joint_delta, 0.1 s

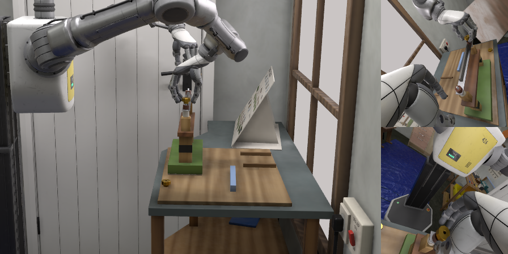R joints 107 54 -114 96 -29 75 62, 489 -110 257, 0 1 -100, -90 43 0, 32, tips 15 27 134, 25 75 135, 7 75 135, -11 76 132. L joints 65 81 -46 134 97 -60 10, 525 201 306, 0 0 -100, -50 87 0, 20, tips 14 -26 134, 16 -76 135, 7 -47 80, -11 -43 71. Torso joints 717. Camera 232 -1849 609, 15 96 -25, 99 -15 1

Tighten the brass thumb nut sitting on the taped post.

R505429522449428638324501t500500500m500500500 L500500500500501500500501t500499500i500500500m500500500r500500500
